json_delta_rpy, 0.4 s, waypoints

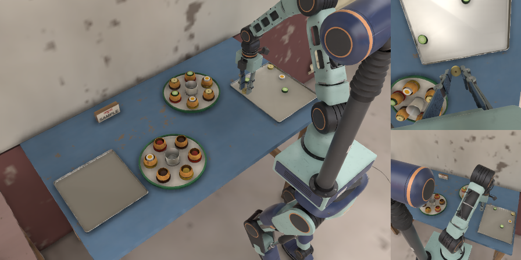R 485 -80 94, 1 -1 -100, -100 -8 -1, 29. Base. Camera -358 866 1217, 52 -41 -75, -63 -78 -1

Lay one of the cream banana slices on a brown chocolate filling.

{"arm": {"position": {"x": -20.9, "y": 101.4, "z": 0.0}, "rotation": {"roll": 0.3, "pitch": 0.4, "yaw": 0.0}}, "base": {"forward": 0.0, "left": 0.1, "turn_left": 0.0}}
